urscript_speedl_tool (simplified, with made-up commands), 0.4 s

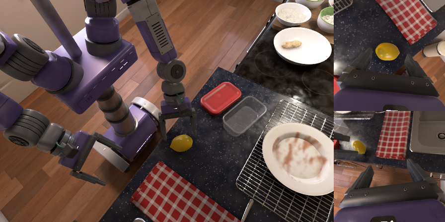R -216 544 136, 65 73 -22, -33 1 -95, 94. L -10 616 255, 7 81 -58, -99 0 -11, 92. Camera 685, -8 87 49, 100 9 0

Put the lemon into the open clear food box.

right: speedl(in_tool([0.000, 0.000, 0.000, 0.00, 0.00, 0.00]), a=5)
right: rq_move(0)
left: speedl(in_tool([-0.004, -0.002, 0.098, 0.00, 0.00, 0.00]), a=5)
left: rq_move(6)
